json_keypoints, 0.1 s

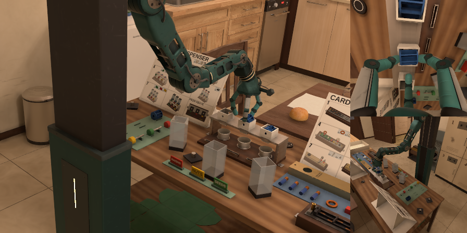R 587 -74 150, -4 -1 -100, -89 45 3, 49, tips 0 -29 152, 27 15 153, -33 19 152. Base. Camera -810 -866 883, 70 57 -43, 65 -76 6
{"arm": {"points": [591.9, -72.9, 269.5, 618.0, -89.9, 148.6, 556.6, -58.6, 150.6], "thumb": [0.0, -29.2, 152.2], "index": [26.7, 15.4, 153.5], "middle": [-33.2, 19.2, 152.4]}, "base": [0.0, 0.0, 0.000]}

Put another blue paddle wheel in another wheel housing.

{"arm": {"points": [591.5, -73.1, 266.2, 610.6, -86.5, 145.3, 562.1, -61.7, 147.2], "thumb": [0.0, -30.9, 153.9], "index": [16.7, 9.6, 150.2], "middle": [-33.1, 19.2, 153.0]}}
